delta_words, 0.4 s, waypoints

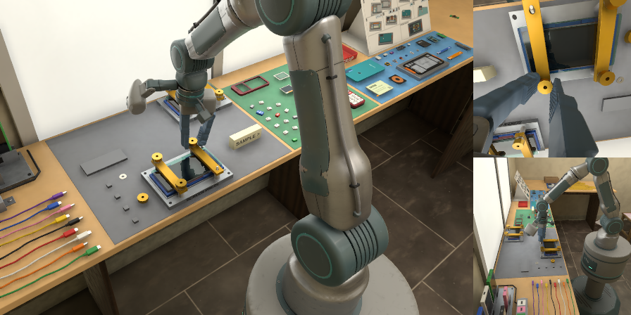R -80 702 802, -5 100 -2, -97 -5 -25, 23. Base. Camera 760, 4 68 73, 100 -6 0

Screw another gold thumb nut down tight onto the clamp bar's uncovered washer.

R left 2 away 9 cw 44 tipleft 1 close 8 B500500500
